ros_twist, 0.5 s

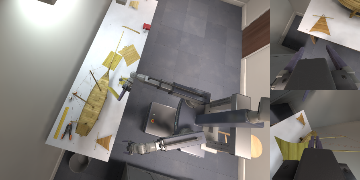R 704 36 1036, 24 93 -29, 37 19 91, 5. L 544 401 904, 48 22 -85, 42 -91 0, 80. Camera 616 235 2077, -2 -30 -96, -96 -27 10

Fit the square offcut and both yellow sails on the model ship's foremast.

right_twist: {linear: {x: 0.102, y: -0.079, z: 0.077}, angular: {x: 0.27, y: -0.27, z: -0.02}}
right_gripper: {position: 0.000}
left_twist: {linear: {x: 0.000, y: 0.000, z: 0.000}, angular: {x: 0.00, y: 0.00, z: 0.00}}
left_gripper: {position: 0.080}
